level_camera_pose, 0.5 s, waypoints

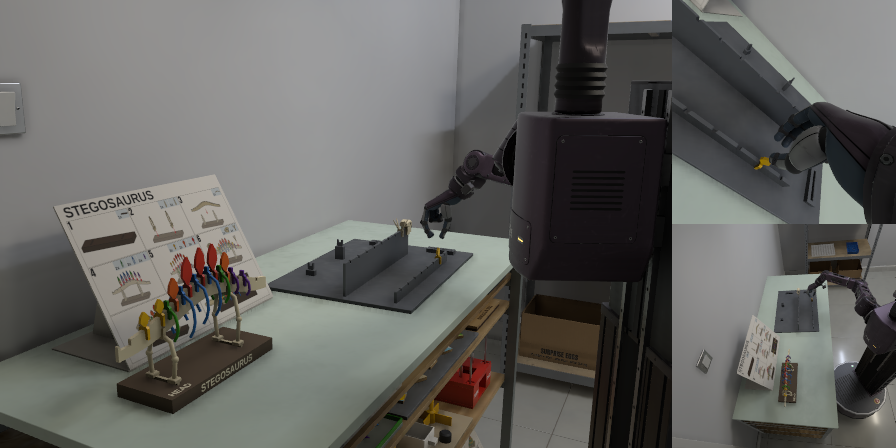R 249 375 1549, -1 100 0, -89 -1 45, 16, tips 13 25 105, 20 53 105, 5 53 106, -8 34 55, -18 33 50. Base. Camera 474, 0 22 98, 100 0 0
R562594637499600500411499545016t500500500i500500500m500500500r500500500l500500500 B500500500

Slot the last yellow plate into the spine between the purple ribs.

R564598639500600500411500545016l500500499 B500499500
